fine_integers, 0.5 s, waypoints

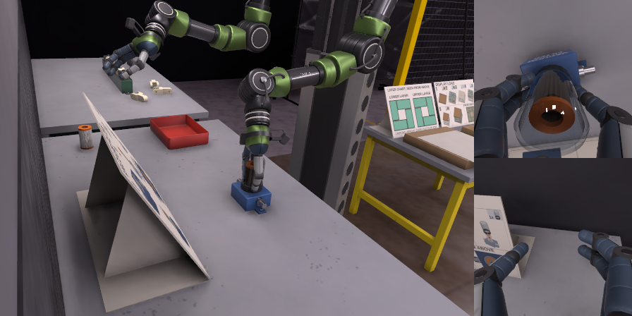R 647 -320 275, 80 -14 -59, -17 -99 0, 69, tips 0 -44 146, 12 43 147, -12 43 147. L 549 94 65, 0 -1 -100, 68 74 -1, 47, tips 0 33 145, 12 -31 146, -12 -31 146. Base. Camera 1246 554 523, -73 -54 -43, -62 78 7
64695,-32039,27484,27226,-2383,13889,6923,0,-4358,14560,1151,4276,14674,-1151,4276,14674,54943,9431,6489,11410,29265,-200,4741,0,3312,14467,1151,-3138,14643,-1152,-3141,14642,0,0,0

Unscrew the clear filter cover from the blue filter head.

64687,-32103,27477,27321,-2271,13848,6966,0,-4386,14561,1151,4313,14675,-1151,4313,14675,55037,9448,6555,-7373,30571,-65,3273,0,558,13597,1151,-790,13966,-1152,-802,13966,10,-51,4
